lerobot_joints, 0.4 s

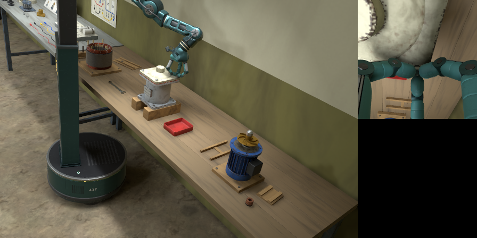R joints 42 54 27 -27 -111 -44, 417 -365 228, 0 0 -100, 100 -2 0, 8, tips 0 -12 136, 10 6 136, -11 6 136. Torso joints 834. Base. Camera -241 -1971 986, 35 79 -51, 94 -33 13
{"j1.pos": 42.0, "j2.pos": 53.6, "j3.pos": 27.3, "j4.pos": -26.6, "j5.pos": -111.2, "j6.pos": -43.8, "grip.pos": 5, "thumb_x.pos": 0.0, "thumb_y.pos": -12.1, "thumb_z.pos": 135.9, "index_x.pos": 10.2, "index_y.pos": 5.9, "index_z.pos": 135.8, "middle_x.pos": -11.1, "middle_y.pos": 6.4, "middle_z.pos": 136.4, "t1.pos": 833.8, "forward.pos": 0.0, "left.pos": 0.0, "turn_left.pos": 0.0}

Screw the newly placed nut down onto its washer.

{"j1.pos": 41.0, "j2.pos": 48.2, "j3.pos": 38.8, "j4.pos": -32.1, "j5.pos": -111.4, "j6.pos": -55.5, "grip.pos": 7, "thumb_x.pos": 0.0, "thumb_y.pos": -14.0, "thumb_z.pos": 135.9, "index_x.pos": 11.2, "index_y.pos": 6.9, "index_z.pos": 135.9, "middle_x.pos": -12.1, "middle_y.pos": 6.4, "middle_z.pos": 136.4, "t1.pos": 833.7, "forward.pos": 0.1, "left.pos": 0.0, "turn_left.pos": 0.0}
